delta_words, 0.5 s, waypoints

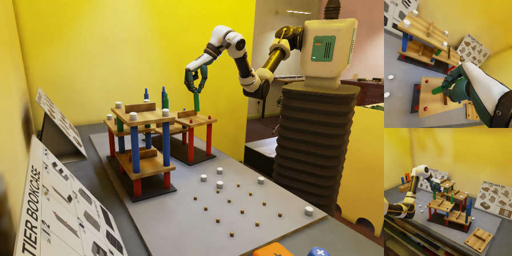R 18 153 988, 1 100 0, -98 1 -19, 1, tips 14 37 124, 23 52 125, 6 55 125, -10 43 56, -22 42 51. Base. Camera 450, 0 30 96, 100 -1 0

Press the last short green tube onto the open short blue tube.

R left 3 down 1 away 5 tipaway 0 close 1t501514495i498492497m500493496r500500500l500500500 B500500500
